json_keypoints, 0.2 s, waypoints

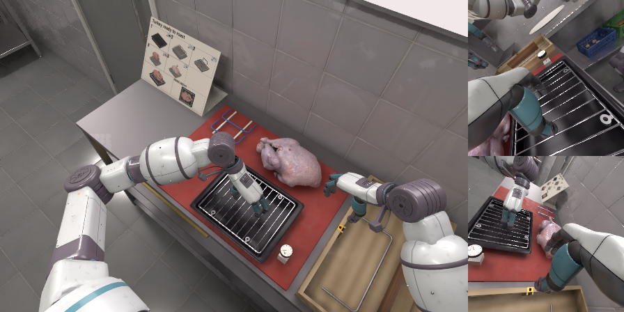R 720 -54 204, -1 0 -100, 38 92 0, 77, tips 21 9 153, 30 107 155, 6 107 154. L 600 197 62, 4 -2 -100, -1 100 -2, 76, tips 21 -9 153, 30 -105 155, 6 -104 154. Base. Camera 240 -23 986, 44 35 -83, 63 -78 1
{"right": {"points": [720.9, -54.4, 324.1, 701.4, -99.4, 204.3, 738.6, -9.5, 204.0], "thumb": [21.5, 9.2, 153.4], "index": [29.7, 106.6, 154.7], "middle": [5.8, 107.2, 154.5]}, "left": {"points": [594.4, 199.8, 181.8, 599.2, 244.8, 60.8, 599.9, 149.0, 63.1], "thumb": [21.4, -8.6, 153.2], "index": [29.8, -105.3, 154.6], "middle": [6.1, -104.4, 154.3]}, "base": [0.0, 0.0, 0.000]}

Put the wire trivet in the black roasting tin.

{"right": {"points": [720.9, -54.4, 324.3, 701.4, -99.4, 204.5, 738.7, -9.4, 204.2], "thumb": [21.7, 9.2, 153.3], "index": [29.7, 106.9, 154.7], "middle": [5.8, 107.6, 154.5]}, "left": {"points": [594.5, 199.6, 182.8, 599.1, 246.2, 61.9, 599.8, 147.9, 64.0], "thumb": [21.4, -7.7, 153.2], "index": [29.8, -106.3, 154.6], "middle": [6.1, -107.4, 154.3]}, "base": [0.0, -0.1, 0.000]}
